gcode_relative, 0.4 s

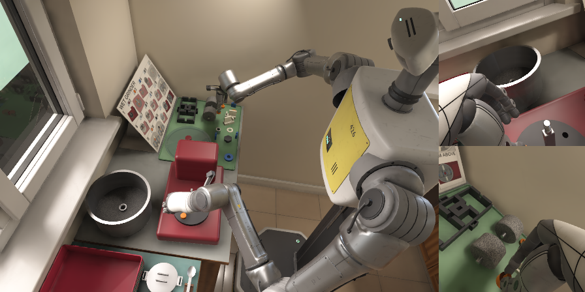R 485 -539 123, -1 21 -98, 16 -96 -21, 0, tips 17 39 134, 18 60 136, 7 47 73, -11 44 64. L 556 48 165, -2 -30 -96, -100 -8 4, 35, tips 14 -25 134, 25 -77 135, 7 -77 136, -11 -77 131. Base. Camera 433 550 1101, 2 -65 -76, -99 -12 8

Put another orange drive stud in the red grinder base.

T1 G91 G1 X23.6 Y90.2 Z56.0 A16.8 B1.9 C-1.3 S0.4
T1 M100 (middle) 0.0 1.1 -3.8
T1 M100 (ring) 0.0 1.1 -2.9
T2 G91 G1 X11.5 Y-5.7 Z34.9 A-15.7 B1.9 C1.0 S34.9
